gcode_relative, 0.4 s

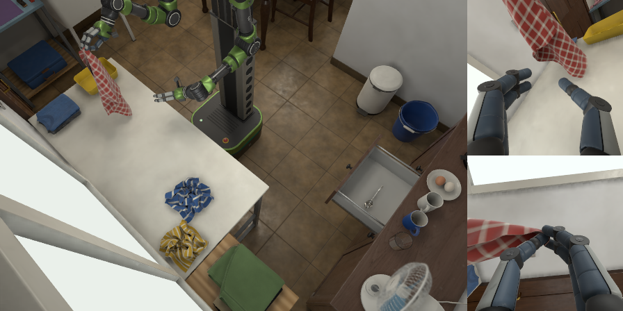R 610 -175 804, 97 26 4, -3 -1 100, 0, tips 0 -3 145, 12 4 147, -12 3 146. L 475 29 490, 74 -66 -12, -53 -46 -71, 43, tips 0 30 146, 12 -29 147, -12 -29 147. Base. Camera 883 993 1827, -29 -31 -91, -68 73 -3

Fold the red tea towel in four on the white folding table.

T2 G91 G1 X6.3 Y-39.0 Z2.4 A-11.9 B4.0 C3.6 S40.3
T2 M100 (thumb) 0.0 -0.9 0.0
T2 M100 (index) 0.0 0.9 0.3
T2 M100 (middle) 0.0 1.0 0.3
